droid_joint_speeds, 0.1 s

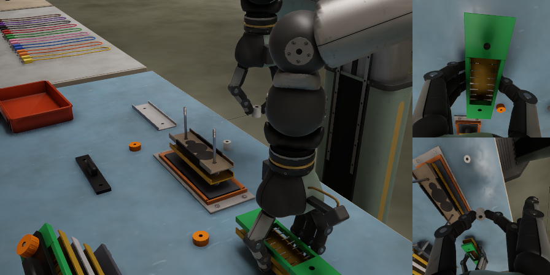R joints 117 -9 -105 114 -61 16 51, 318 110 146, 1 1 -100, -96 29 0, 12, tips 0 -17 144, 23 86 142, 0 12 146, -23 79 145. L joints 106 63 -125 110 -68 -1 -46, 459 379 38, 1 0 -100, 100 -1 1, 46, tips 0 34 145, 23 -30 146, 0 -30 146, -23 -30 147. Torso joints 729. Base. Camera 813 776 488, -44 -78 -45, -87 50 -1

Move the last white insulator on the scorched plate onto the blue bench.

[-0.46, -0.22, -0.44, -0.17, 0.17, -0.50, -0.10, 1.00, 0.000, 0.000, 0.000, 0.000, 0.000, 0.000, 0.000, 0.000, 0.000, 0.000, 0.000, 0.000, 0.00, 0.01, 0.00, 0.02, 0.00, -0.01, 0.01, 0.75, 0.000, 0.000, 0.000, 0.000, 0.000, 0.000, 0.000, 0.000, 0.000, 0.000, 0.000, 0.000, 0.001, 0.000, 0.000, 0.00]
